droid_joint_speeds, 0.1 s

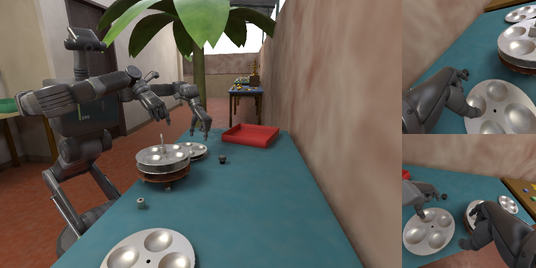R joints 106 7 -79 103 -121 96 -72, 486 102 196, 5 28 -96, 98 -20 -1, 45, tips 15 7 124, 15 89 126, 6 44 74, -10 40 66, -21 39 59. L joints 100 61 -89 103 78 -54 39, 567 244 102, -4 -20 -98, -98 18 0, 56, tips 15 1 125, 15 -95 126, 6 -44 74, -10 -41 66, -21 -39 59. Torso joints 176. Base. Camera 1149 -514 407, -57 76 -30, 81 59 -3

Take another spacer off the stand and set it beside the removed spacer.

[-0.02, 0.55, 0.18, 0.00, 0.09, -0.38, -0.64, 0.60, 0.000, 0.018, 0.000, 0.000, 0.000, 0.000, 0.000, 0.000, 0.000, 0.000, 0.000, 0.000, 0.000, 0.000, 0.000, 0.25, -0.36, -0.08, -0.01, -0.18, -0.24, 0.63, 0.42, 0.000, 0.000, 0.000, 0.000, 0.000, 0.000, 0.000, 0.000, 0.000, 0.000, 0.000, 0.000, 0.000, 0.000, 0.000, -0.008, 0.000, 0.000, 0.00]
